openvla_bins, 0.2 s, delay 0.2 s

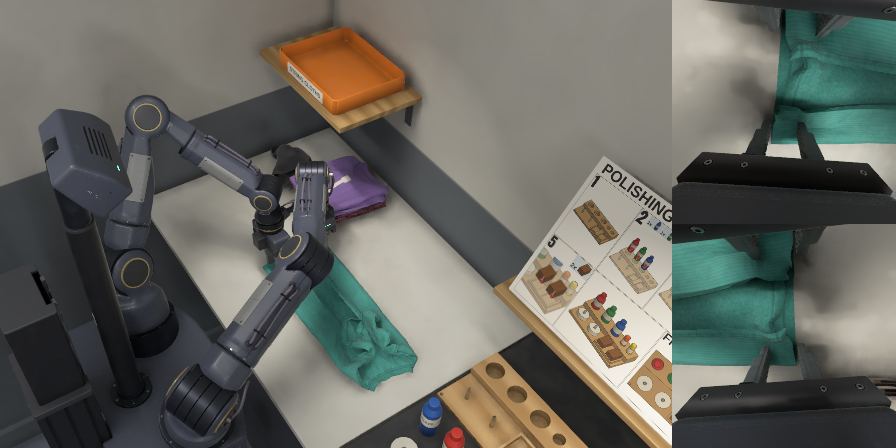R -46 56 1876, 4 77 64, -55 -52 66, 38. L -151 100 1829, 4 77 64, 55 52 -66, 37. Base. Camera 1404, 3 -70 -72

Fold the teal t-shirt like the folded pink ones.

129 128 128 128 128 128 73 128 128 128 128 128 128 74 128 128 128
